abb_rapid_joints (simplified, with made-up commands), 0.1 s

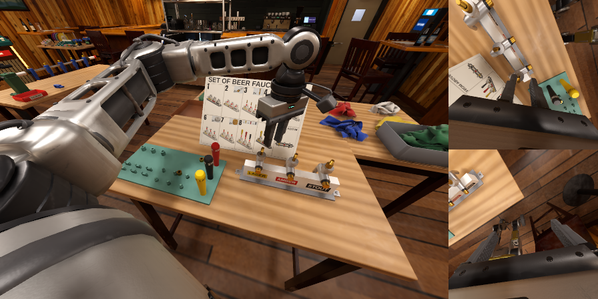R joints 120 61 -90 107 112 -110 50, 377 -281 310, 0 0 -100, 0 -100 0, 110. L joints 99 33 -87 96 98 -97 -53, 451 120 203, 0 0 -100, -89 45 0, 28. Torso joints 458. Base. Head 34 42. Camera 109 47 457, 61 42 -67, 57 -82 0
T_ROB_R: MoveAbsJ [119.8,61.2,-90.0,106.7,112.4,-110.4,49.7], v10, fine, tool0;
T_ROB_R: g_MoveTo 110.0;
T_ROB_L: MoveAbsJ [99.1,33.1,-87.1,96.3,98.5,-96.8,-52.8], v10, fine, tool0;
T_ROB_L: g_MoveTo 27.7;
Set_torso [457.7];
Set_base [0.0,0.0,0.0];
Set_head [34.5,42.1];

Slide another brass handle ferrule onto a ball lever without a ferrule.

T_ROB_R: MoveAbsJ [120.0,61.0,-89.9,106.5,112.5,-110.6,49.7], v10, fine, tool0;
T_ROB_L: MoveAbsJ [100.3,42.4,-87.9,104.6,99.6,-96.6,-44.9], v400, fine, tool0;
Set_torso [455.9];
Set_base [-0.1,-0.1,0.0];
Set_head [34.4,42.0];
